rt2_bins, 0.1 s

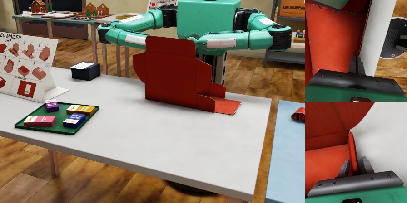R 583 -115 34, 45 -2 -89, -4 -100 0, 41. L 494 42 43, 1 -2 -100, -100 5 -1, 3. Base. Camera 1884 459 567, -84 -37 -39, -41 91 0

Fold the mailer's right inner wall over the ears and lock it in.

0 128 127 129 129 128 128 190 128 128 128 128 128 128 255 128 128 128
